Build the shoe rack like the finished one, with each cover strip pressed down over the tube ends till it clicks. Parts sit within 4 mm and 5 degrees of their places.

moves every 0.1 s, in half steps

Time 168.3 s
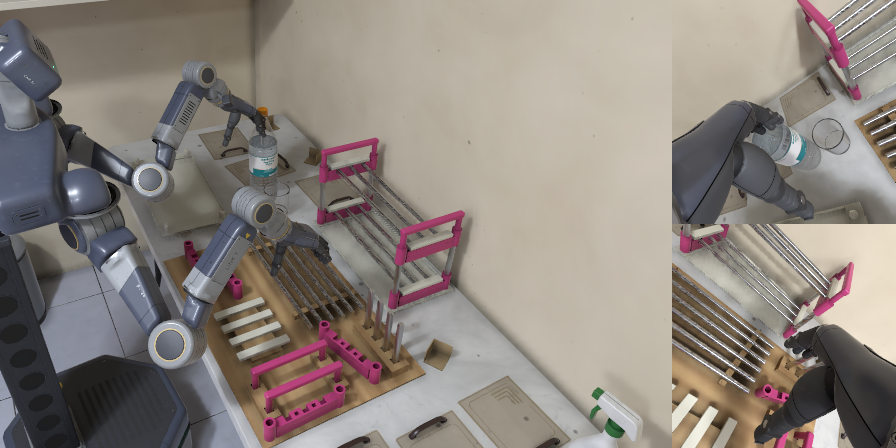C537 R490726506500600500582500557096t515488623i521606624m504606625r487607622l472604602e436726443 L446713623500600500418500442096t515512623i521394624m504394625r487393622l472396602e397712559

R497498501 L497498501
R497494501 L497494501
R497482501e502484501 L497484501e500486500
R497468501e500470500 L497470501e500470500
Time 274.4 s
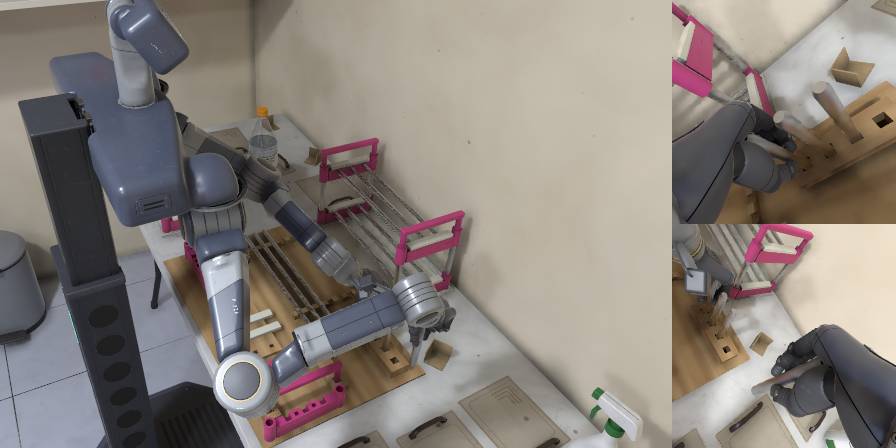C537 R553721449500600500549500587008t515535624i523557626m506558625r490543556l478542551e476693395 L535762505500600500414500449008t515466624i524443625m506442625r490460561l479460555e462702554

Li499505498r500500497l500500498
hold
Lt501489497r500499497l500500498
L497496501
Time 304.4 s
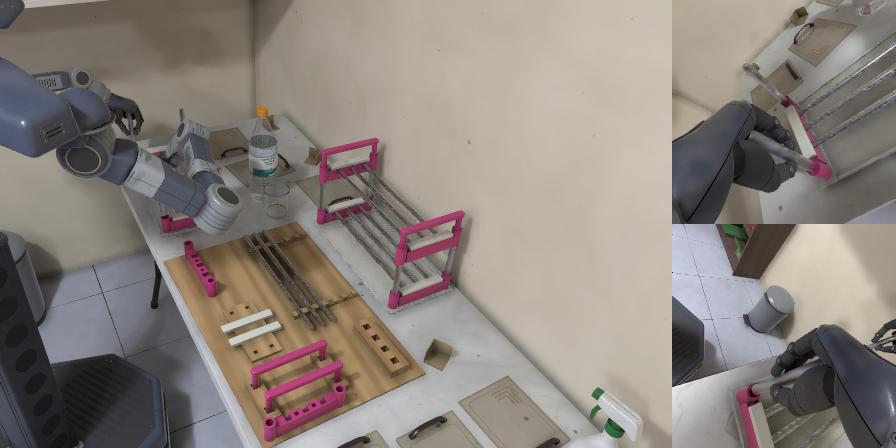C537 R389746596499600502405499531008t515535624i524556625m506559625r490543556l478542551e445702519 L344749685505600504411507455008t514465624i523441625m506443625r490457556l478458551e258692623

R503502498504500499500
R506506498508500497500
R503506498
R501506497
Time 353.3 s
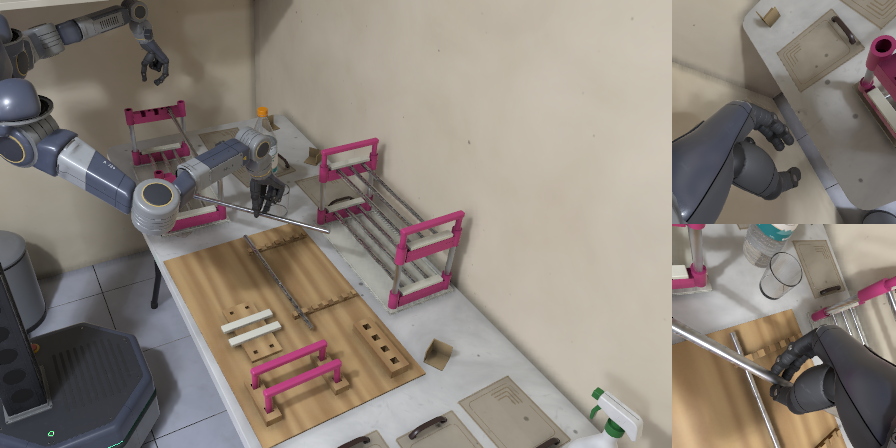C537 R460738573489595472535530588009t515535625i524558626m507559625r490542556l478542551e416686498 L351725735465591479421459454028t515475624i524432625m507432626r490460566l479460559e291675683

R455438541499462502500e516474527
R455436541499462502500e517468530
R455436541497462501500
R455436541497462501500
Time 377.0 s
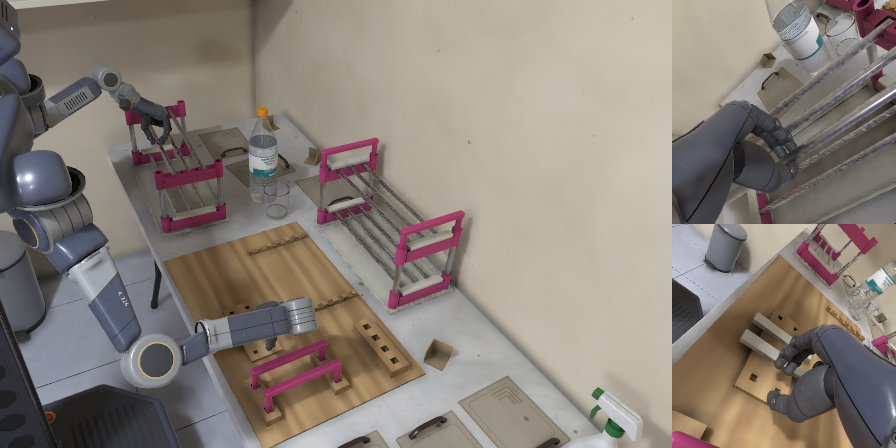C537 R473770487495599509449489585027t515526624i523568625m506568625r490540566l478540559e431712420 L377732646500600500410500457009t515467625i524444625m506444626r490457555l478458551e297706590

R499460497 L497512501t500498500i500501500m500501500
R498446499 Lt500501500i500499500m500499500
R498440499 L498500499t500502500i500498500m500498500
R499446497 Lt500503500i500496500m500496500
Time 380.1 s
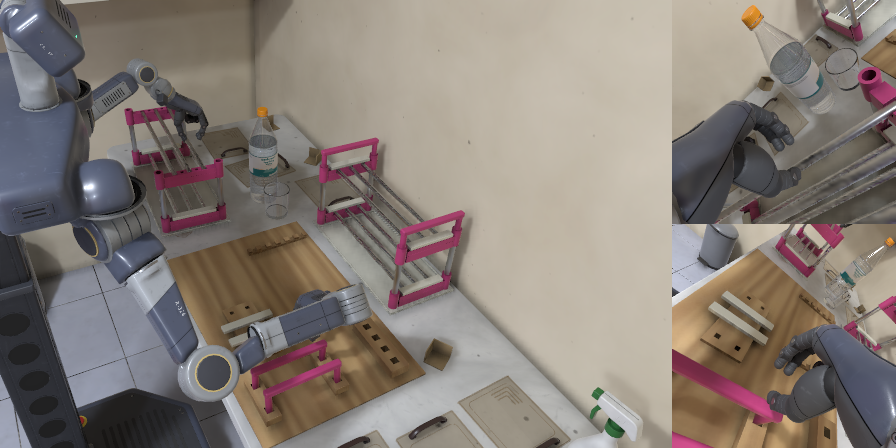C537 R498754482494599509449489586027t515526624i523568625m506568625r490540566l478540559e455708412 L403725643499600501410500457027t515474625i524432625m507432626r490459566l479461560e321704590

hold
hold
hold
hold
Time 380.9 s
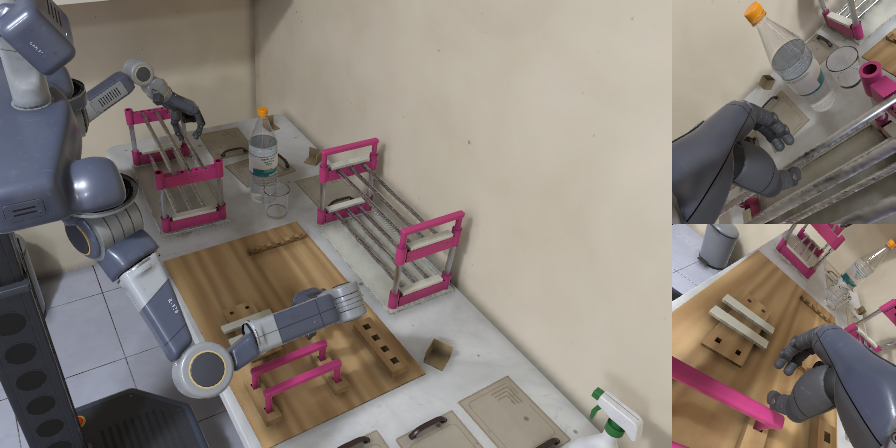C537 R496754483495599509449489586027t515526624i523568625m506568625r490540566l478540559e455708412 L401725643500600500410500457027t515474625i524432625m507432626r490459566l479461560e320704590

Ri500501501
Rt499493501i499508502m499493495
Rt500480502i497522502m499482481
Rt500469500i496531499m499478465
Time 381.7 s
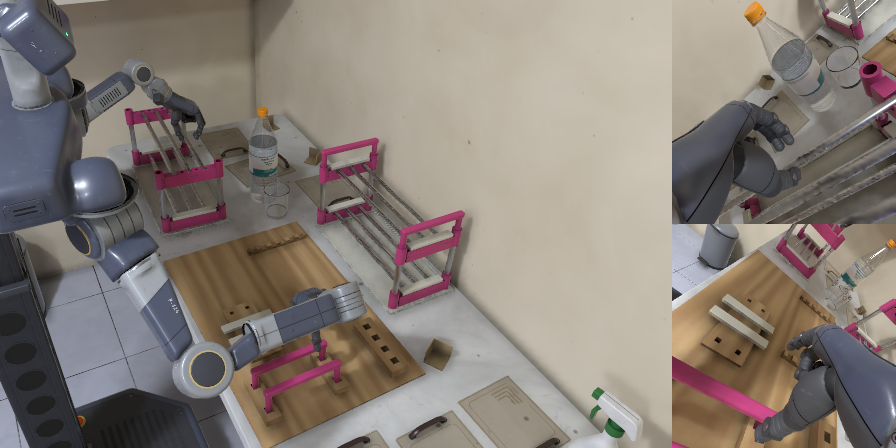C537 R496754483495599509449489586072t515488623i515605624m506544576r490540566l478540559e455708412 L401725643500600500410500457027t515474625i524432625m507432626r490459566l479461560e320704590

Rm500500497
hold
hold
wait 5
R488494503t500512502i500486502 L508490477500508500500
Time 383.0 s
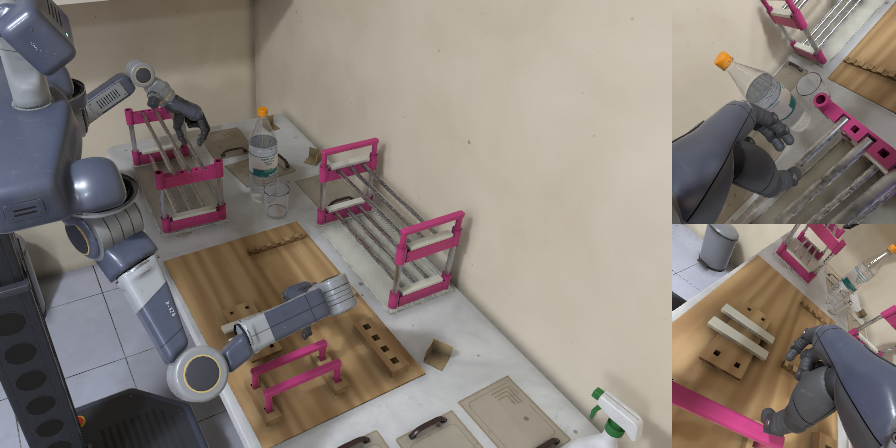C537 R491752485495599509449489586044t515505622i515584618m506544574r490540566l478540559e452709412 L407722629501600501403501475027t515474625i524432625m507432626r490459566l479461560e321704590

R466502518t501511485i502490490 L537488407499536497500e510504502
R461506518t501511488i502490496 L535496406499536497500e514510502
R461508518t501511494i500494499 L535502406499536497500e516512503
R461514518t501506499i500499500 L536512409499536497500e520516500
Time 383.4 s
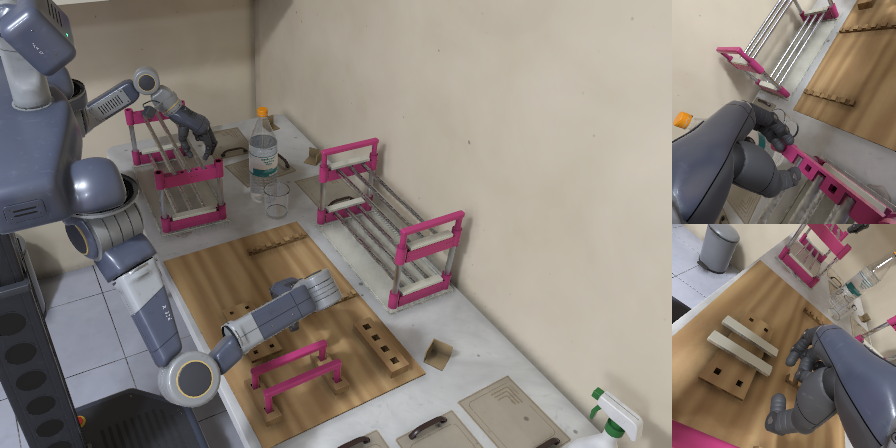C537 R483754490495599509449490586021t516521607i517570608m506544574r490540566l478540559e448713412 L416721606503600500400503506027t515474625i524432625m507432626r490459566l479461560e323706590

R464520517t500501499i500496499m500500499r500501499 L537524407499536497500e524520495
R467528516i500498500m500499500r500501500 L536530409499536497500e524522495
R467532516t500501499 L536532409499536497500e528520497
R468536514t500503500m500500501r500500501 L535532406499536497500e531520499
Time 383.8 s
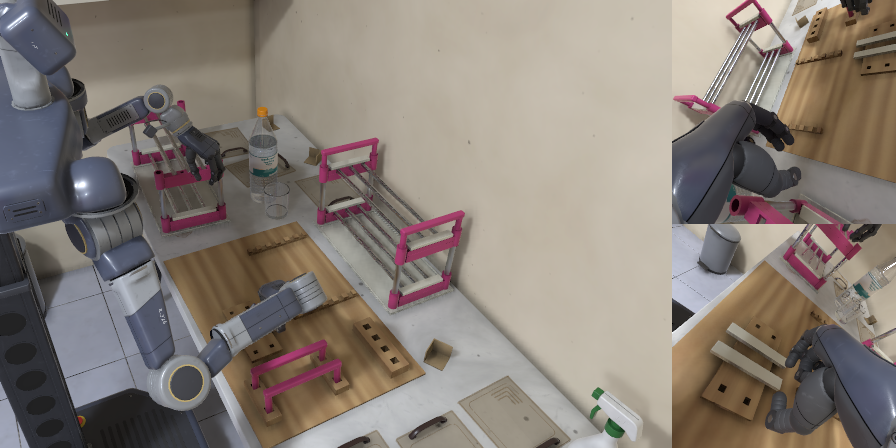C537 R476759493495599509449489586020t516521606i517569608m506543574r490541566l478540559e444716413 L424727589504600499404505529027t515474625i524432625m507432626r490459566l479461560e329710590

R469536515t500503499i500497499m500501500r500499500 L534532408499536497500e535518500
R470536513t500506498i501493497m500500497r500500497l501500498 L536532409497534497500e540516504
R473536512t501501500i500501500m501500500r499500500l501499500 L536532409497534497500
R475536513m500500501r500500501 L536532409499536497500
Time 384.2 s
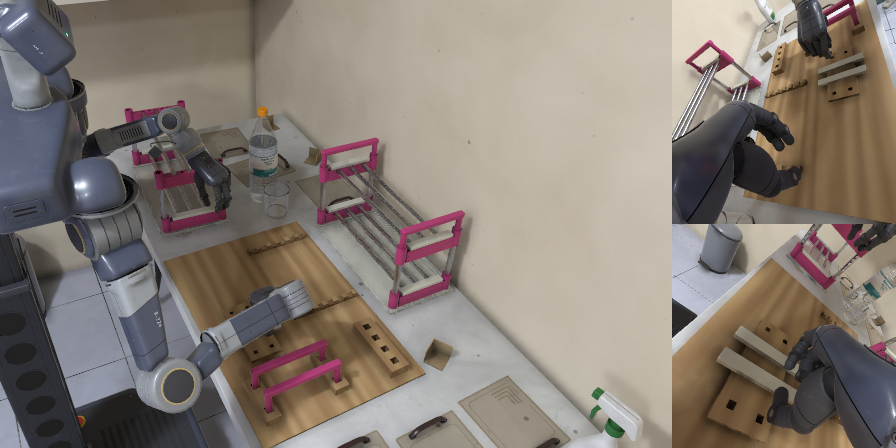C537 R470768497495599509449489586013t517526605i518565606m506543572r490540564l479539558e438720415 L432734569506600496416507553027t515474625i524432625m507432626r490459566l479461560e337714590

R478534510t500498501 L536532409499536497500
R484530506 L536532409497536497500
R492526503 L534534408497536497500
R496522500 L533534410497534497500e570504500
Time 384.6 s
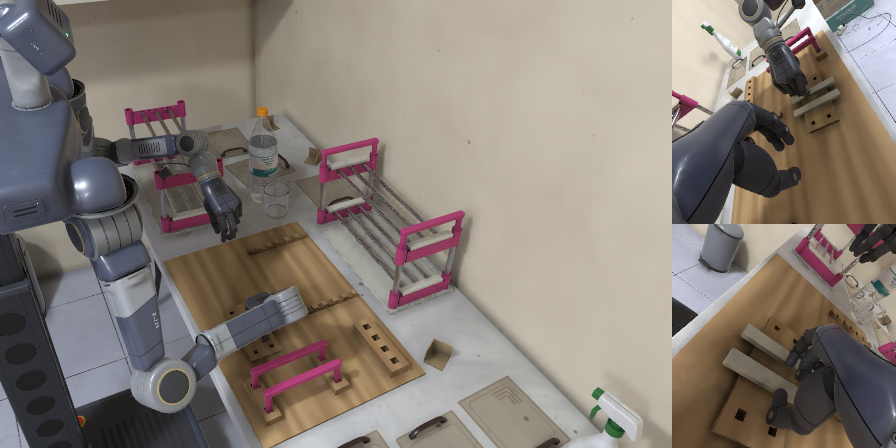C537 R467775499495599509449489586017t517525606i517569608m506544574r490540566l479539559e435723417 L441742546506600493436509577027t515474625i524432625m507432626r490459566l479461560e351716591

R496520500 L533534416498532499500e569500502
R496512500 L525534439498524499500e552504497
L514534463499514497500e526508490
R498500499 L503520484
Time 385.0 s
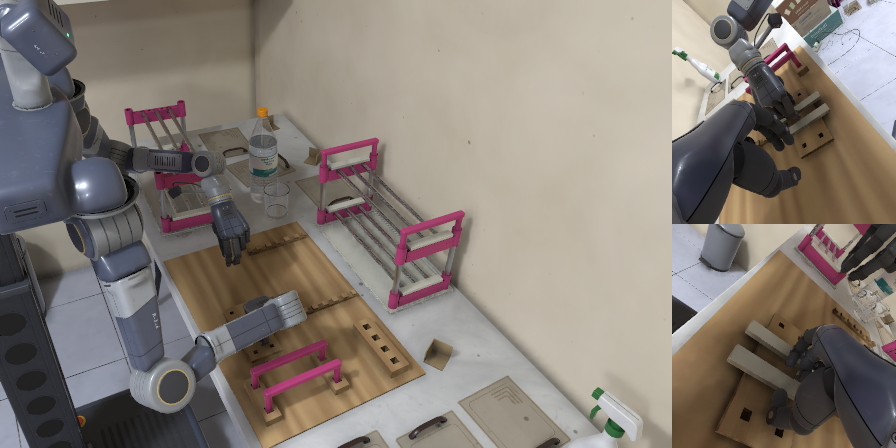C537 R467778499495599509449489586017t517525606i517569608m506544574r490540566l479539559e435723417 L446750534505600492449510586027t515474625i524432625m507432626r490459566l479461560e362717590

L498506495
L497500501
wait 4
L497498501
hold
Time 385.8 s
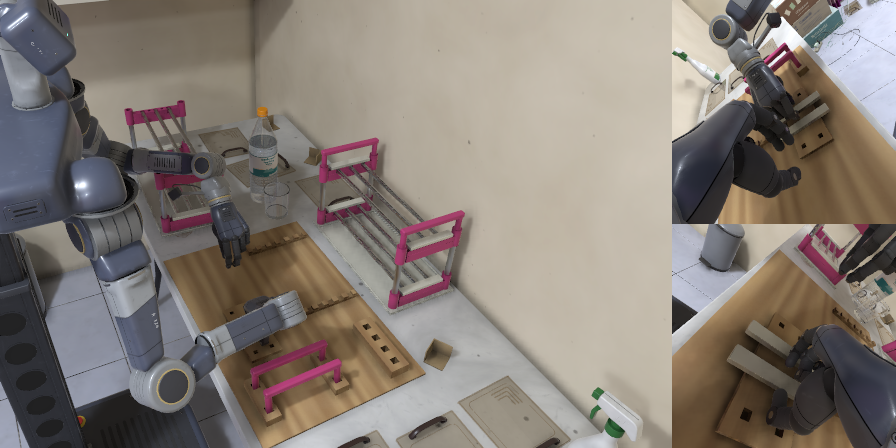C537 R467778499495599509449489586017t517525606i517569608m506544574r490540566l479539559e435723417 L446750534505599492449510585027t515474625i524432625m507432626r490459566l479461560e362717590

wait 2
Lt500501500i500498501m500501499
Lt500509501i499489502m499510493
Lt499522501i496475501m498519477
Lt500532499i493468498m499521463
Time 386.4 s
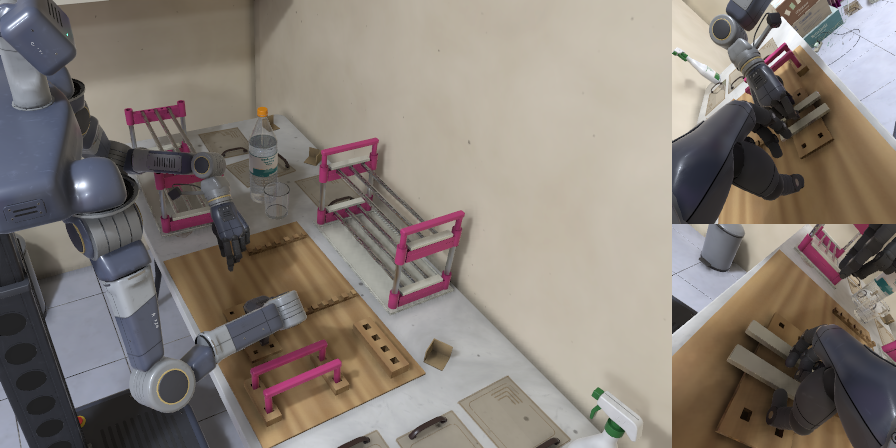C537 R467778499495599509449489586017t517525606i517569608m506544574r490540566l479539559e435723417 L446750535505599492449510585042t515488626i522415628m504447610r490459566l479461560e362717590

Lt500529497i493474496m501512461
Li495486497m501505473
Lm500502489
Lm500501495
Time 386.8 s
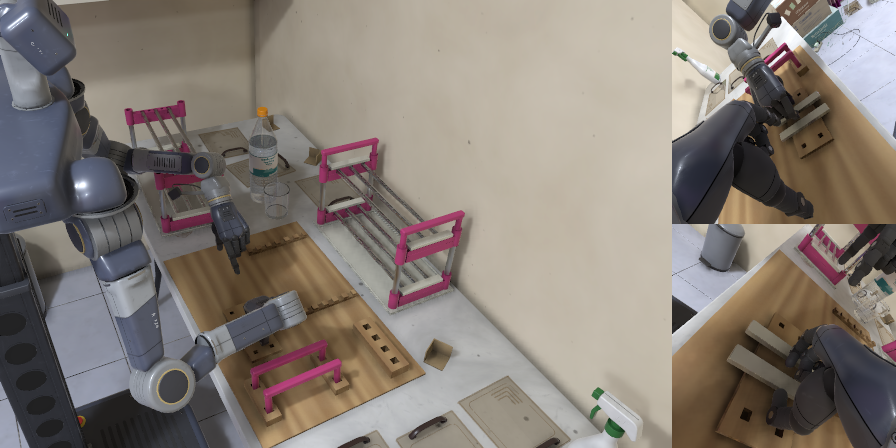C537 R467778499495599509449489586017t517525606i517569608m506544574r490540566l479539559e435723417 L446750535505599492449510585071t515511623i516395624m506456577r490459566l479461560e362717590

hold
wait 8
R498500499i500499500 Lt500498501i499503501
R498508499t501505500i501495500 Lt500486502i499514502
R497516497 Lt500484500i499516500
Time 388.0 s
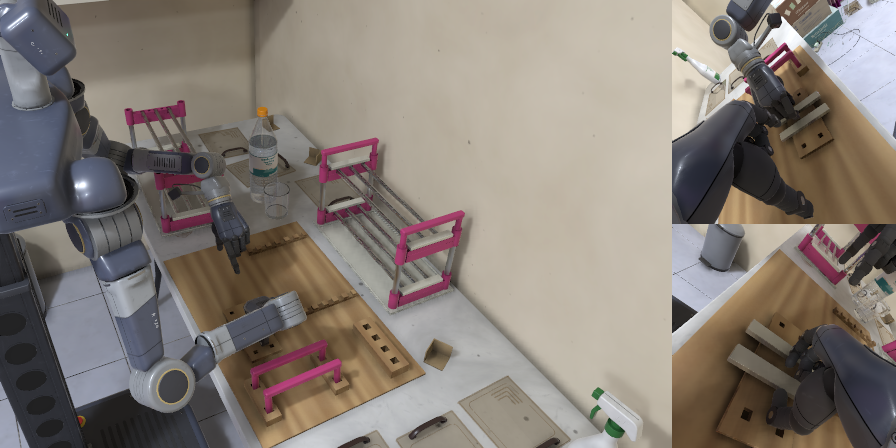C537 R467778499495599509449489586017t517525606i517569608m506544574r490540566l479539559e434724417 L446750535505599492449510585070t515511623i515396624m506456575r490459566l479461560e362717590

R497512497i500495500 Li500513497
R498504499t500502500i500495500 Lt500492493i500510488
Ri499500500 Lt501490487i502511483
Rt499498499i500499499 Lt501490484i502510486
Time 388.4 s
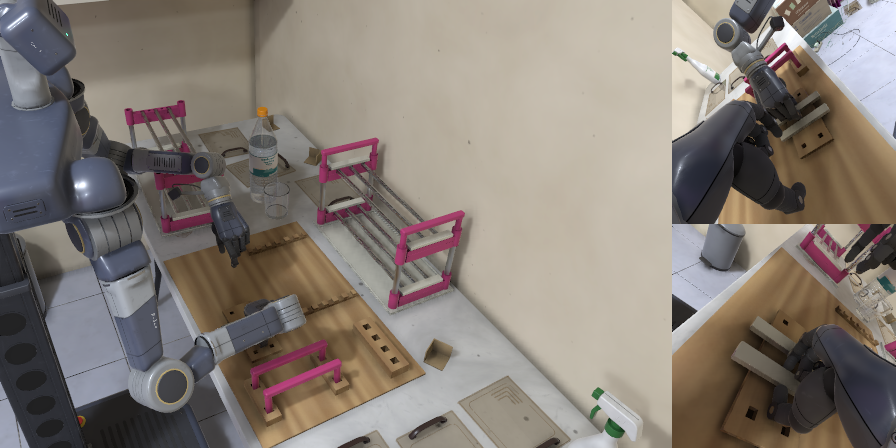C537 R467780498495599509449489586010t518529606i518563608m506544574r490540566l479539559e434724418 L446750534505599492449510585042t515493621i515417618m506456575r490459566l479461560e362717590

Rt500501499i501497498m500500498r500500498l500501498 Lt501489488i502510493
Rt500503499i501495498m500500497r500500497l500500497 Lt500490494i500506499
Rm500500497l501500497 Lt500497498i500501499m500500499r500500499l500500499
Rt500504499i500495499m500500497r500500497l501500497 L499500497t500498499i500503500l501500500
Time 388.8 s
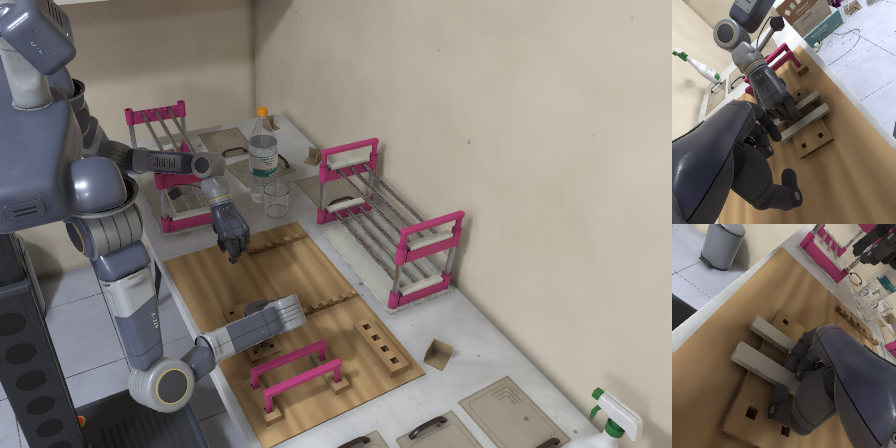C537 R467780498495599509449489586009t517529606i518563607m506544572r490540564l479539557e434724418 L446750535505599492449510585023t516479607i517428608m506456575r490459566l479461560e362717590

Ri501494498m500500497r500500497 L500504491t500498500
Rt501504498i501494498m500500497l500500498 L499510482
Rm500500497r500500497l500500498 L499514478t501497500
R498498499t500504498m500500497l500500498 L502514477t500499500i500502500
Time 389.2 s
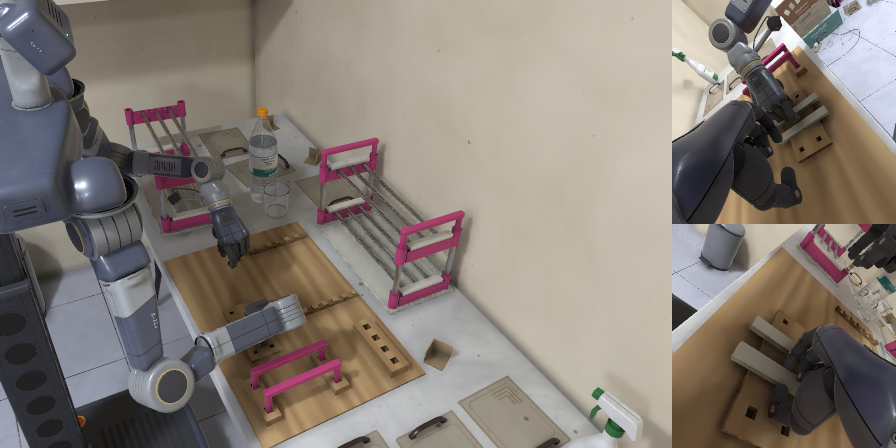C537 R467780498495599509449489586009t518530606i518563608m506544568r491540560l479539554e434724418 L446752531505600492449510585019t516477607i517430608m506456574r490460566l479461560e363718589

R498486499 L503516473t501497499i501504499m500500498r500500498l500500498
R498470499m500500497r499501498l500501498e511490490 L506520467t500501500i500501500m501500500r500501500l499500500
R503458493 L509522465t501499500i500499500m500500501r500500501
R507452484 L509522465l500500501
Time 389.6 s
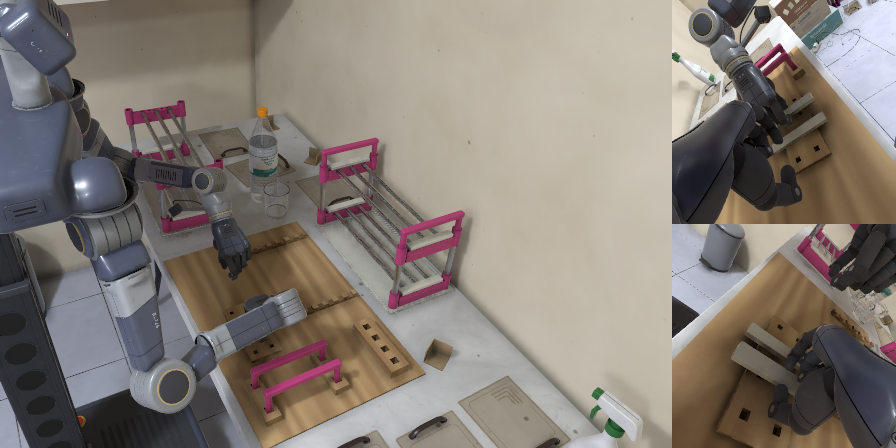C537 R467776498495599509449489585009t518530607i518563608m506544565r490540558l479540552e435722416 L447756526505600492449510585017t517476606i517432607m506456573r490460565l479461559e366720586

R520446465m500501498r500501499l500501499 L511524465t500499500m500500501
R528442447 L515524465
R535442437 L519524467
R538444434r500501499l500501500 L520524469
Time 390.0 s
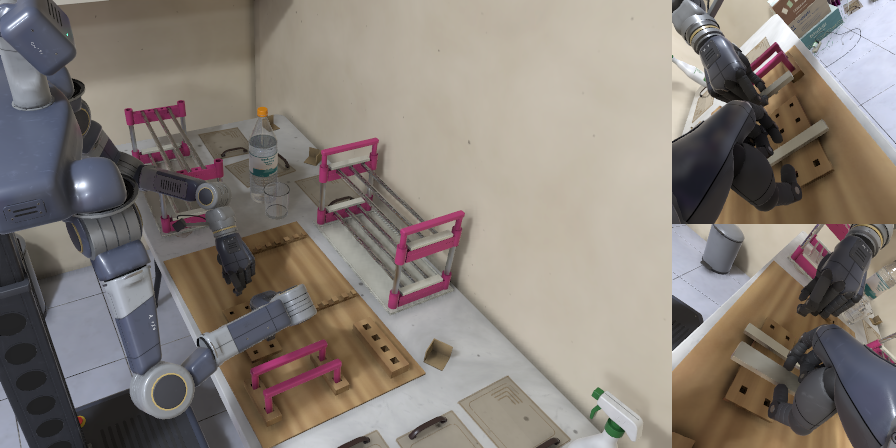C537 R473763487495599509449489586009t518530607i518563608m506545563r490541557l478541551e437718410 L451762517505600492449510585017t517475606i517431607m506456574r490460566l479461560e371722582

R537446436 L521524472
R533450440e517468471 L520526474
R525460452r500501499 L521526477
R517472466 L521528481
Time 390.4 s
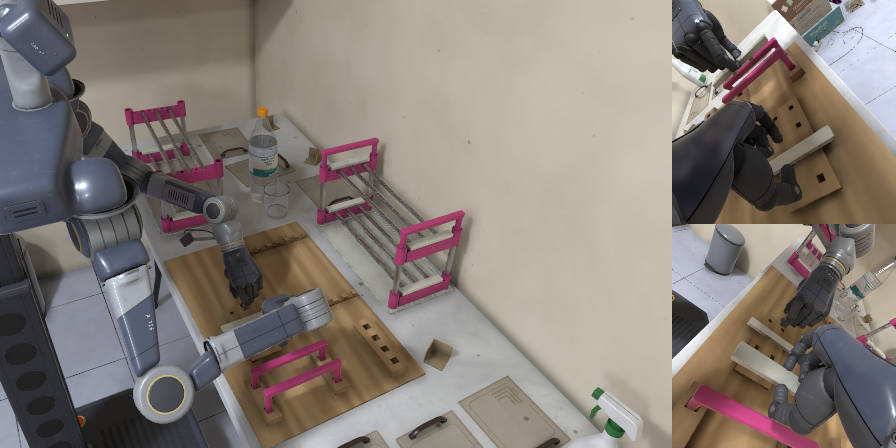C537 R481752475495599510449489586009t518530607i518563608m506545563r490542556l478542551e439712404 L456768511505600492449510585017t517475606i517431607m506456574r490460566l479461560e377722579

R508484482 L520526485
L516526488
L510522491
L504520495e510498498
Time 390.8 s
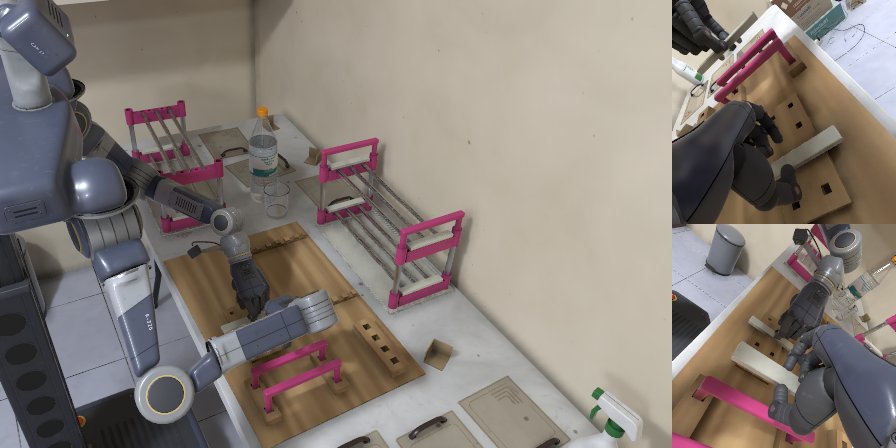C537 R482750472495599509449489586009t518530607i518563608m506545563r490543556l478542551e440711403 L460774509505600492449510585017t517475606i517431607m506456574r490460566l479461560e381722577

L499520497
L500520500
hold
hold
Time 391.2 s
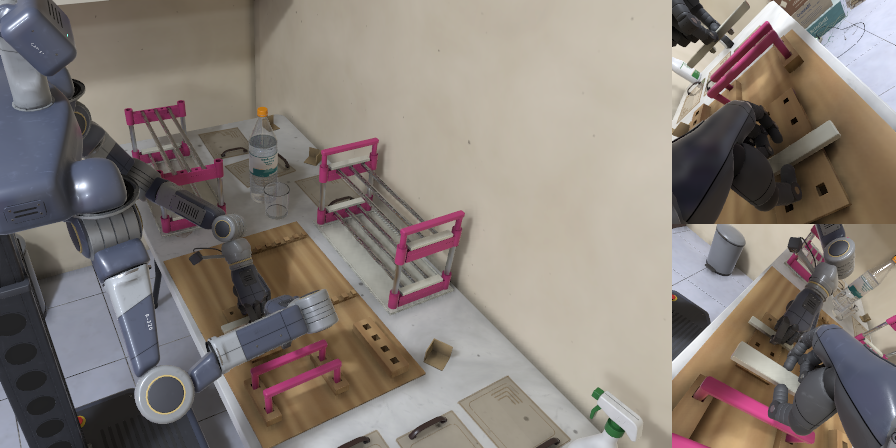C537 R482750472495599509449489586009t518530607i518563608m506545563r490543556l478542551e440711403 L461778508505600492449510585017t517475606i517431607m506456574r490460566l479461560e382723576

hold
hold
hold
R497498503
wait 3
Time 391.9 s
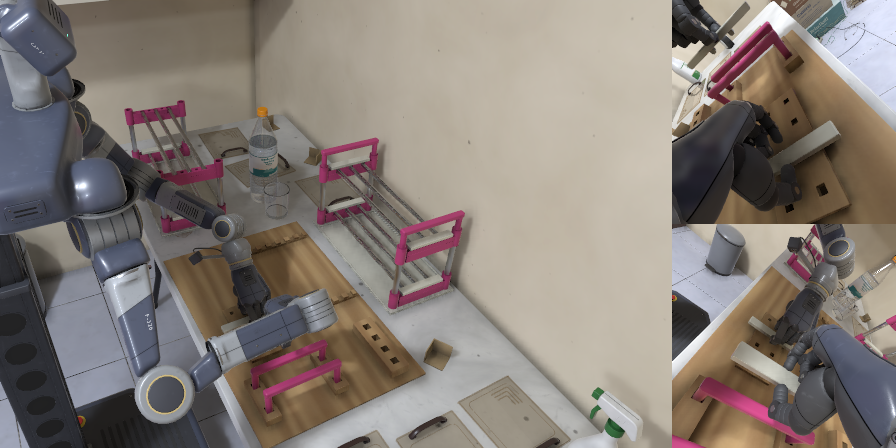C537 R482750472495599509449489586009t518530607i518563608m506545563r490543556l478542551e440711403 L461778508506599492449510585017t517475606i517431607m506456574r490460566l479461560e381723576

L496510500t500495500i500505500
L496518500497502501500
L496514500
L497504501500500500500i501505500
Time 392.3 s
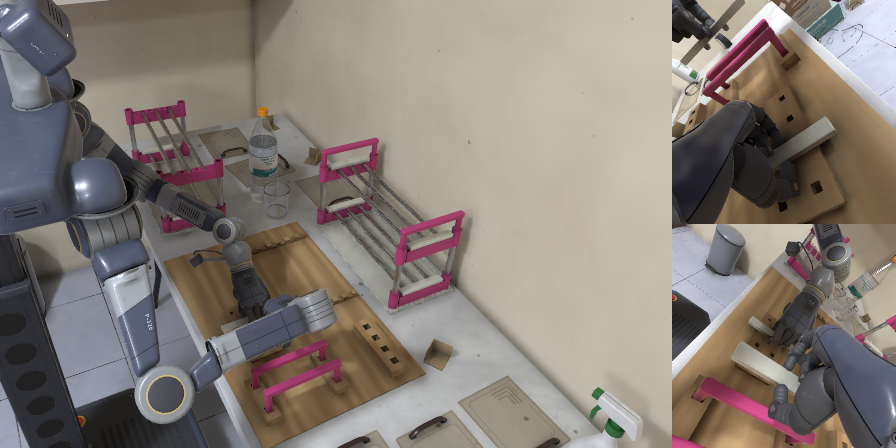C537 R482750472495599509449489586009t518530607i518563608m506545563r490543556l478542551e440711403 L461780508505599490450511586011t517471606i517435608m506456574r490460566l479461560e381723575

hold
Lt500502500i500501500
Lt500499499i500502498m500500498r500500498l500500499
Lt501497498i501504497m500500497r500500497l501500497
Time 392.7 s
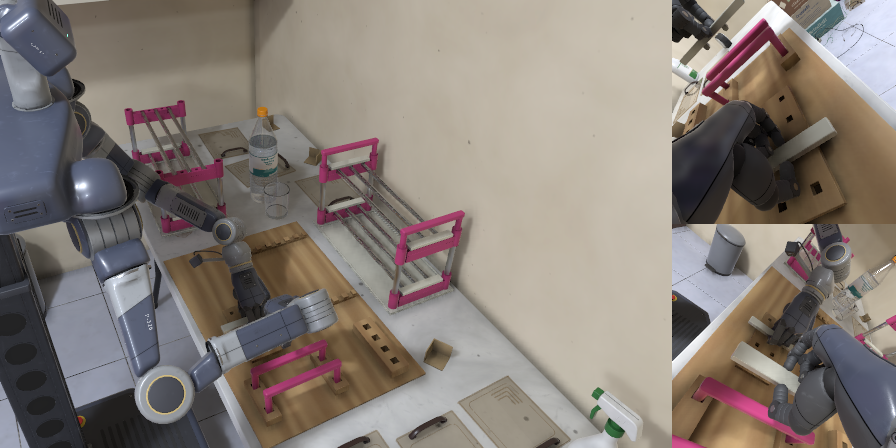C537 R482750472495599509449489586009t518530607i518563608m506545563r490543556l478542551e440711403 L461780508505599491449510586010t517472606i518437608m506456574r490460566l479461560e381723575

Li501504498m500500497
Lt501495499i501505499m500500497r500500497l501499497
Lm500500497r500500497l501500497
Lm500500497
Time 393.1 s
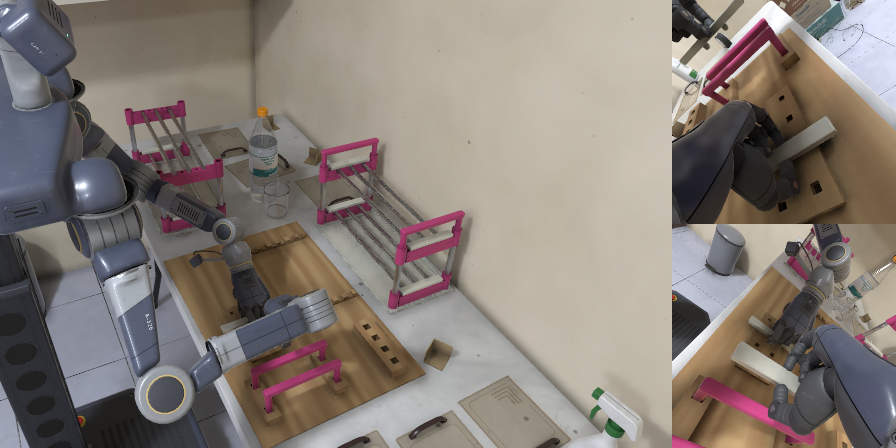C537 R482750473495599509449489586009t518530607i518563608m506545563r490543556l478542551e440711403 L460780508505599491449510586009t517470606i518437608m506456570r490460562l479460556e381723575

Lm500500497r500500497l500500498
L497498501
L497486501m500500497r500500497l500499498
L497470501
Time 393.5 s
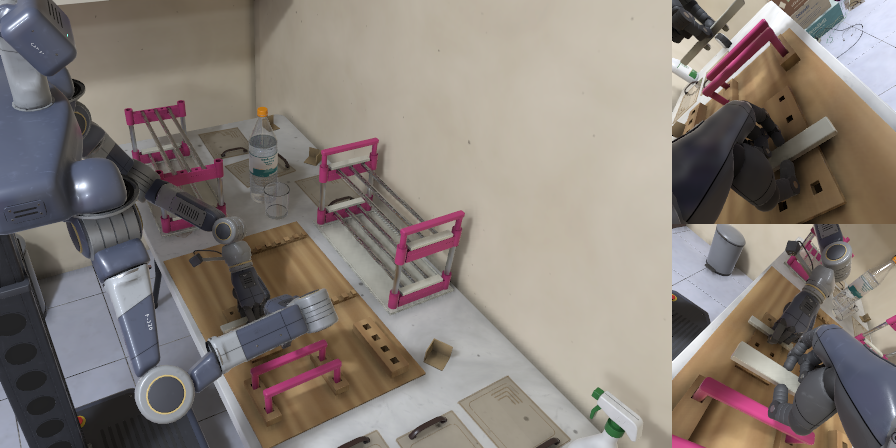C537 R482750472495599509449489586009t518530607i518563608m506545563r490543556l478542551e440711403 L460779508505599491449510586009t518470607i518437608m506456567r491460559l479460553e381723576

L493454510501496498500m500500497r499499498l500499498
L485446524500488500500
L472446549500478500500e444506517
L462448571500468500500m500499498r500499499l500499499e418512512
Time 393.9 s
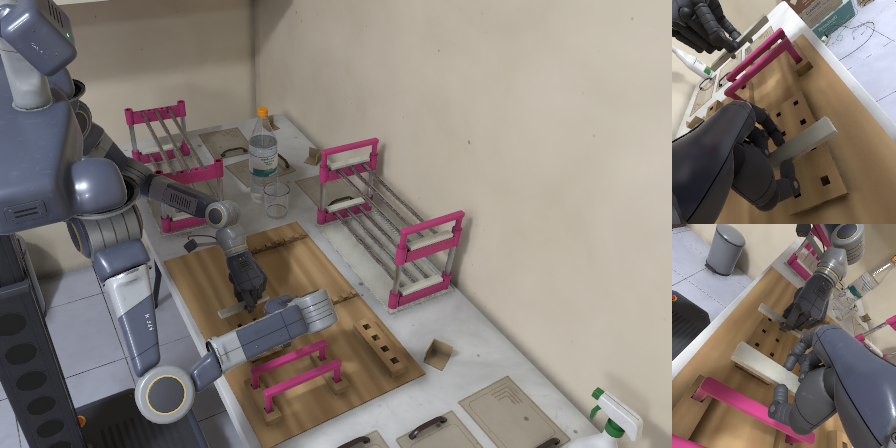C537 R482750472495599509449489586009t518530607i518563608m506545563r490543556l478542551e440711403 L458769514506599492442510581009t518470607i518437608m506456564r490459557l479459552e374723579

L456450581500462500500e405514502
L453452582500462500500
L455452583499462502500r500498499
R497496503 L455452583501462503500
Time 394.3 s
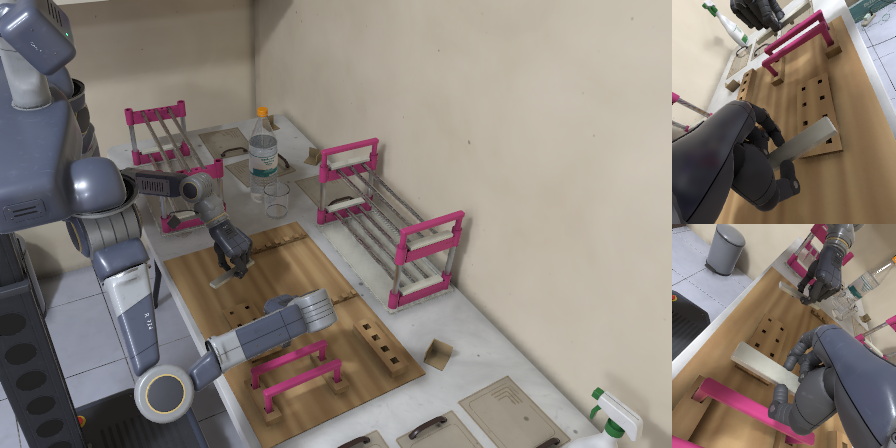C537 R482750473495599509449489586009t518530607i518563608m506545563r490543556l478542551e440711403 L450759529509599493424511564009t518470607i518437608m506455562r490458556l478458551e354726577

R490482517 L455452583501460503500
R479468537 L454452585502460501500
R464468563498500499500 L454452585500462500500
R452476584e519508521 L454452585499462502500
